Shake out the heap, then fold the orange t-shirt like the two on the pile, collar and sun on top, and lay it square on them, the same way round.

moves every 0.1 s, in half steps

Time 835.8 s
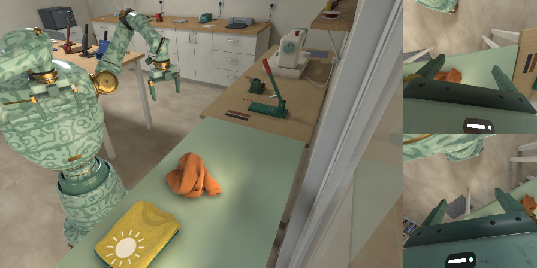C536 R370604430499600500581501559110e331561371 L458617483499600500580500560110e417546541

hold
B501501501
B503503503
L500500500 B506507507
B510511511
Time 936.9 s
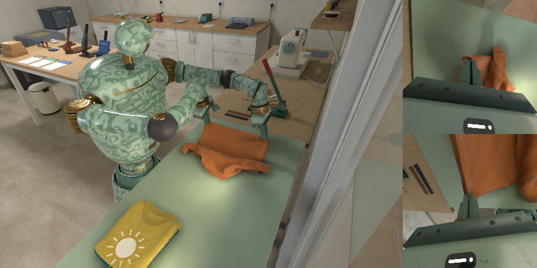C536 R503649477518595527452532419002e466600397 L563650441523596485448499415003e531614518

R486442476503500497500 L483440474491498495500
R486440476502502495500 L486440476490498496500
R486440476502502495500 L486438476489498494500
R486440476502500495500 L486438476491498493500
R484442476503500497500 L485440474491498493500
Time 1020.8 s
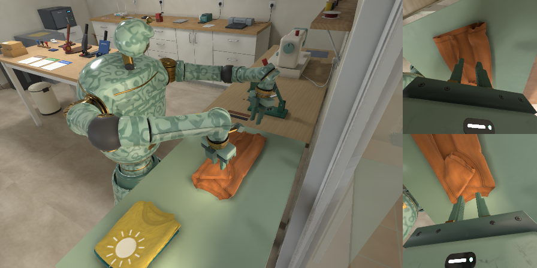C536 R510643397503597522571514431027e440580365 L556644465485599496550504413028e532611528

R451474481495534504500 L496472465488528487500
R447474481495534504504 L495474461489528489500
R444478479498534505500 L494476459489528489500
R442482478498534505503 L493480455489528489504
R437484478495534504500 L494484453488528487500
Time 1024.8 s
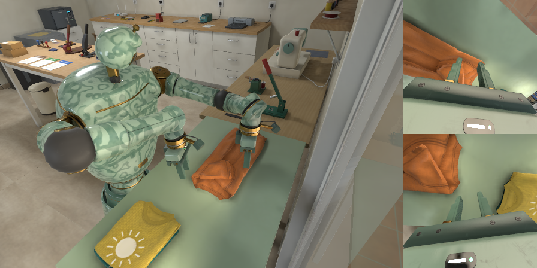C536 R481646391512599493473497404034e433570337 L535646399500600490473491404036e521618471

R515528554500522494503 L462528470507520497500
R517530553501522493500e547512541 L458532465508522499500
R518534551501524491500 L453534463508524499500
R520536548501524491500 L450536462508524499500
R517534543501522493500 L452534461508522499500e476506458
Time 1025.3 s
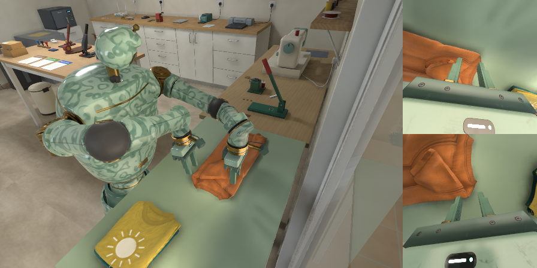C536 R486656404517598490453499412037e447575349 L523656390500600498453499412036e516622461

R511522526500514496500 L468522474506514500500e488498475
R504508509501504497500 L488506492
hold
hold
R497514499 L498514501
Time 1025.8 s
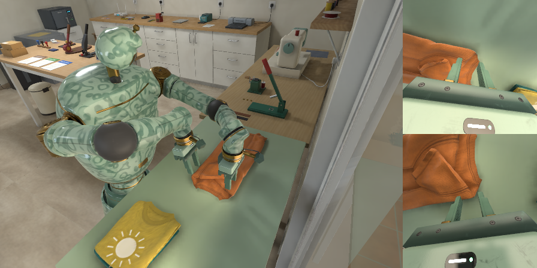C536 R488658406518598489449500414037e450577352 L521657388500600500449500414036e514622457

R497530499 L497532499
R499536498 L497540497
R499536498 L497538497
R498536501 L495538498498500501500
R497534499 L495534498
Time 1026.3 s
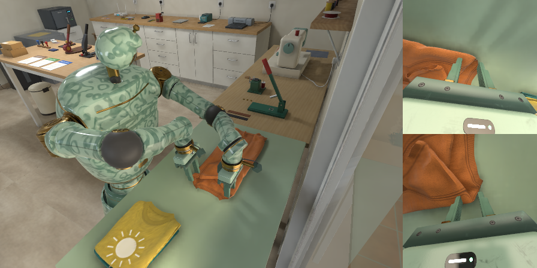C536 R487668406518598489449500414037e452583352 L520668387499600500449500414036e512629457

R500520500 L497520499
R500506500
hold
hold
L500500500
R498500501 L500502500
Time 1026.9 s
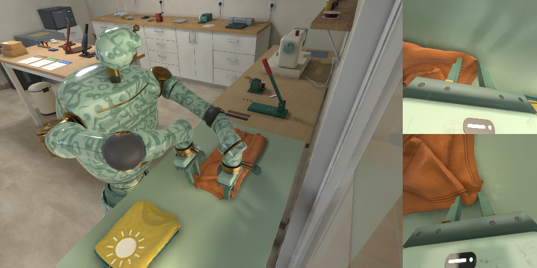C536 R487670406518598489449500414037e452585352 L520670387500600500449499414036e511631457

R500502500 L498504501
R500504500 L498504501
R500504500 L498504501
R500502500500500500497 L498504501
R500502500500500500508 L500504500
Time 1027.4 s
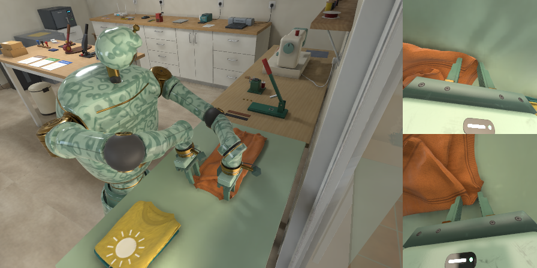C536 R488671406518598489449500414034e453585352 L520672387500600500449499414036e511632458

R500504500500500500510 L500504500
R500504500 L498504501
R500504500500500500490
hold
hold
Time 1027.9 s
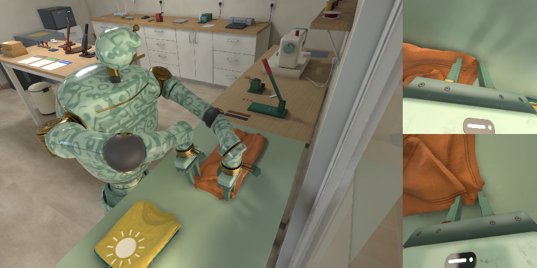C536 R488671406518598490449500414036e453586352 L520672387500600500449500414036e510632457

hold
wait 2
R497502499498500501490 L500504500500500500490
hold
R499504498
hold
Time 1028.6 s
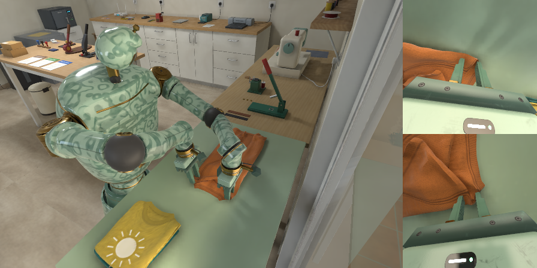C536 R488671406518598489449500414027e453586352 L520672387500600500449500414026e510632457

R497504499500500500490 L498504501498500501490
hold
hold
hold
R500504500498500501491 L500504500500500500492
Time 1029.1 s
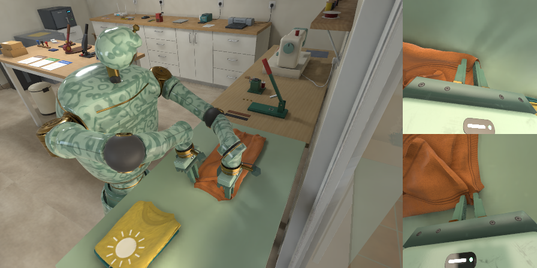C536 R488671406518598490450500414008e453586352 L520672387500600499449499414008e511632458

R500504500498500501491 L500504500500500500492
R499504498 L498504501501500502495
hold
L500506500500500500500
hold
L498504501
hold
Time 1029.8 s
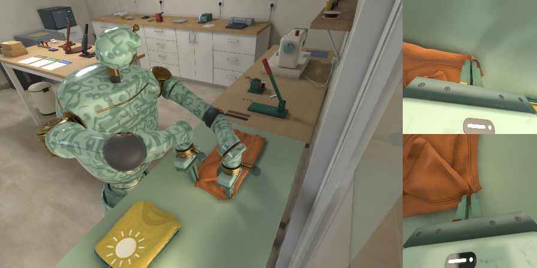C536 R488671406518598489450500414008e453586352 L520672387500600499449499414002e510632458

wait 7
L500506500
hold
hold
L500504500
hold
hold
hold
hold
hold
L499506503
hold
L500504500
hold
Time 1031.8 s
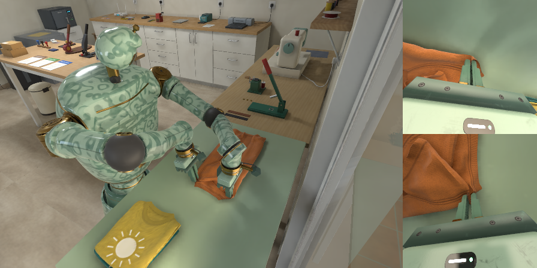C536 R488671406518598489450500414008e453586352 L520672387500600499449499414002e511632458

hold
hold
hold
hold
hold
L501506502
hold
hold
hold
L498504501
hold
L500506500
hold
hold
hold
L501504502
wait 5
L498506501
hold
hold
hold
hold
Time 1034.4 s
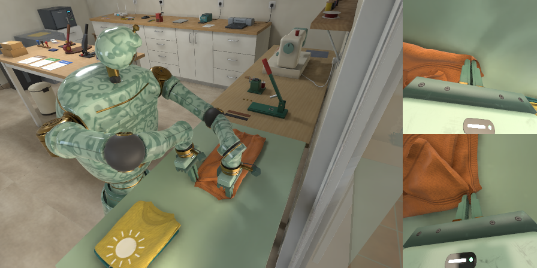C536 R488671406518598489450500414008e453586352 L520672387500600499449499414002e511632458

R497492497501502502500 L499494498
R496482495 L498482496
R495478493 L495476493
R493476492498500501495 L493474492499502503500
R492478490494500502500 L492476490497502503500
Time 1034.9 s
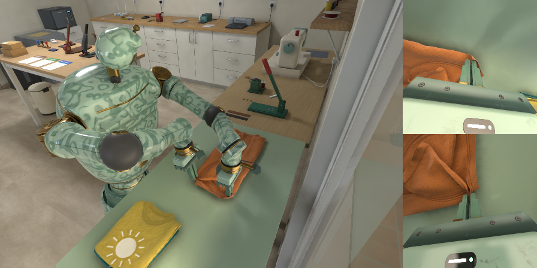C536 R487667404517598489449499414003e451583351 L519668385499600499449499414002e511629456

R491480489493500505500 L493476488494500502500
R490480485493500505500 L491478484493500503500
R488480481493500505500 L488480481491500506500
R487480479491500504500 L485482480491500506500
R488484481493500503500 L488484481493500505500
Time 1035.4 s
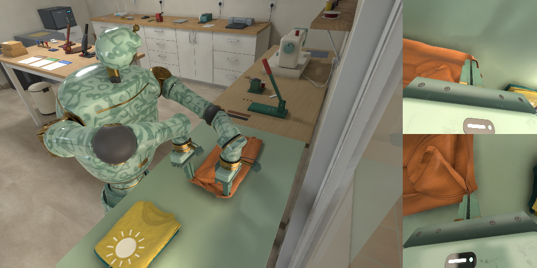C536 R484662400514598483449493414003e449577351 L517662381496600494449492414002e511627454

R493490488 L493490488
R496496495499500503500 L496496495
hold
hold
hold
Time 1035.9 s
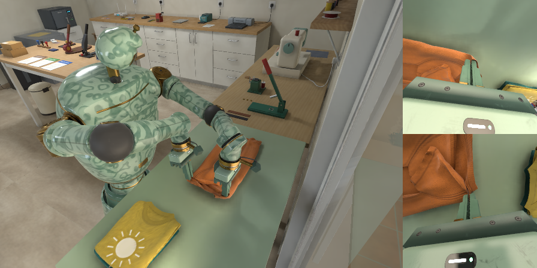C536 R483660398512597481449489415003e448576350 L516661379494599492449490415002e510626453

hold
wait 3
R491488484496500500500 L490488485494498500500
R481478469490500502500 L480476467489498500500
R476472462489500505500 L475470460487500501500
R476472462489500505500 L476472462487500501500
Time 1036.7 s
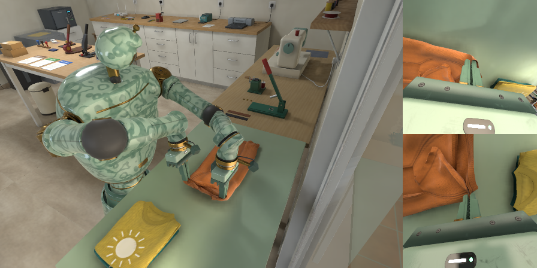C536 R480658394511597477449485415003e445572349 L513658375494599487450486415002e509625450

R479472463489500505500 L477472464488498503500
R479472463489500505500 L479470465488498503500
R479470463489500505500 L479468463486498503500
R478468461489500505500 L479466463486500503500
R477466460488500507500 L475466460487500505500
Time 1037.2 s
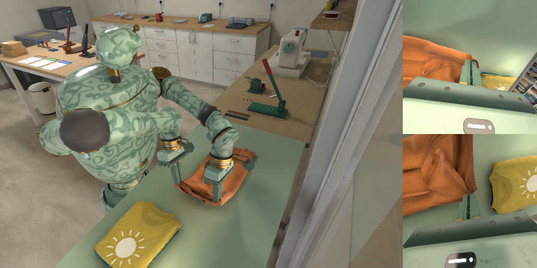C536 R474649383507594467451475417003e438565346 L506649364491596474451473417002e505622445

R475464459486500508500 L475464459487500505500
R476464462486500508500 L476462462488500507500
R480462467486500508500 L478462468486500508500
R486462476484500509500 L487462477484498509500
R493464488484500509500 L494462490484500509500
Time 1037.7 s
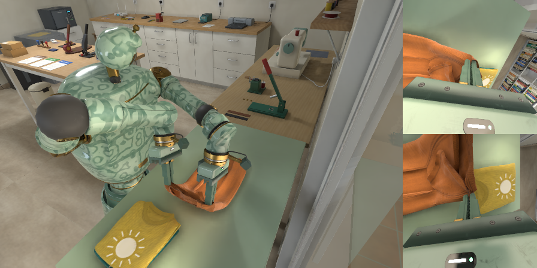C536 R468639373501590456453461421003e431556347 L501639354485592463454460421002e502618441

R504468509482500509500 L506466509482500509500
R512478525481500512500 L514478524482500509500
R519498536484500509500 L519500536486500508500
R519516536491500504500 L519516536491500506500
R511516521 L511516521
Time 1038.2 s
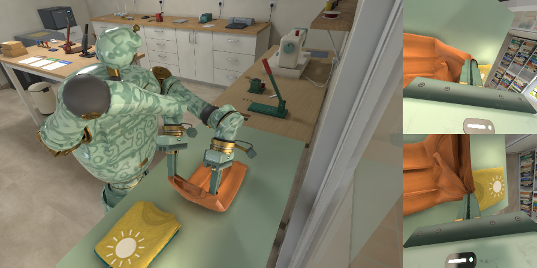C536 R472636379494582444457447427003e439553360 L504636360478585451457447427002e508625450

R503506507500500500500 L503506507
hold
hold
hold
hold
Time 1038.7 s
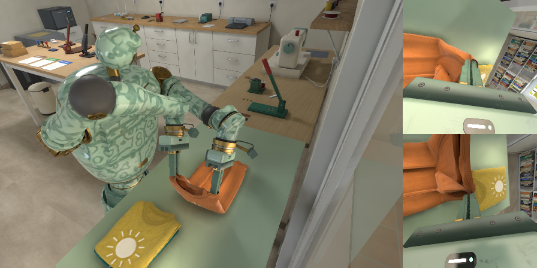C536 R473637380494583444457447427003e441554361 L505637361478585451457447427002e508626451

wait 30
R499500503 L501500502
R503510514498500501500 L505508513498500501500e500518511
R510520524495500504500 L512518523494500502500
R514524529495500504500 L516524530495500504500
R515524531495500504500 L516524530495500504500
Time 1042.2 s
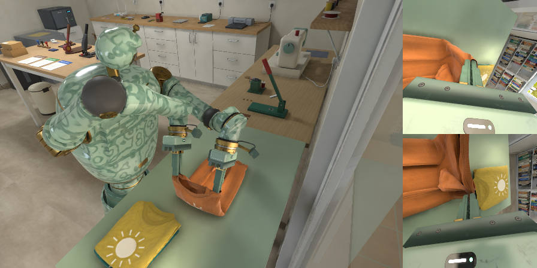C536 R475641384492581442458444428003e445557366 L507641365477583449458444428002e509631455

R514522529496500502500 L514524529
R514524529496500502500 L514524529496500502500
R514524529494500502500 L516522528494500502500
R514524529494500502500 L516524528495500504500
R514522529494500502500 L516524528494500502500
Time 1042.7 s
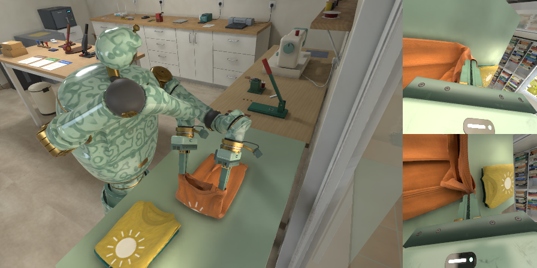C536 R479647392490578438459440431003e453563376 L511647373474580446460440431002e510639464

R512522525497500503500 L514522524494500502500
R509514516 L509514516
hold
L498498501
hold
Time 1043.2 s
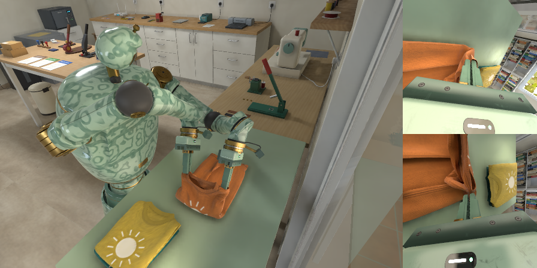C536 R481651395489577437460439432003e456566381 L513651376473579444460438432002e510643468

R499498503498500501500
hold
Le509490507
L497496499e526470522
Le538454530
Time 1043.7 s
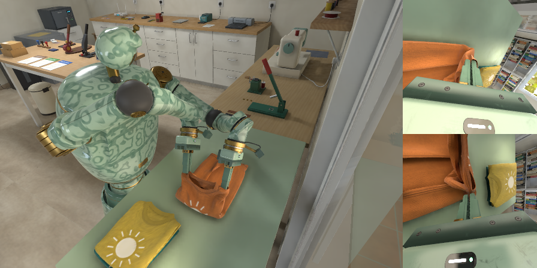C536 R481650395488577437460438432003e456566381 L513651376474579444460438432002e513640470

Le539446532
Le535444529
L498496501e531440524
L497496499e526438522
Le522436517
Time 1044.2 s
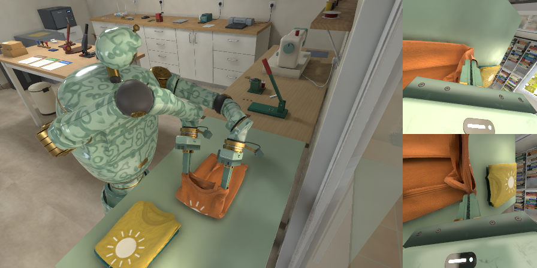C536 R481650395488577437460438432003e456566381 L513651376474579444460439432002e522624477

Le518444512
hold
L498498501500502500500
hold
hold
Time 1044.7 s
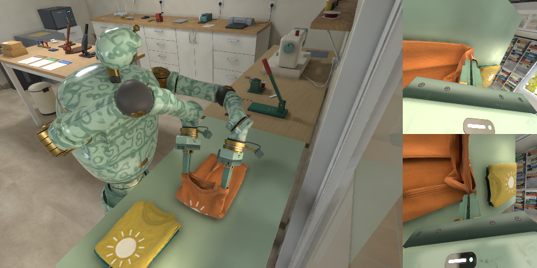C536 R481650395488577437460438432003e456566381 L513650376473579445460439432002e524617479

L500500500
B500501500
B500507500
R498500501 B500518500
B500531500
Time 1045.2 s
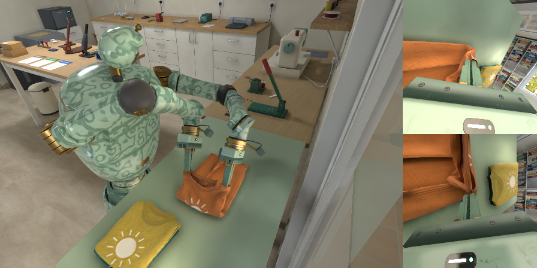C536 R483651399488577437460439432003e458566384 L516651380473579445460439432002e526617481

B500542500
B500549500
B500553500
B500552500
B500547500
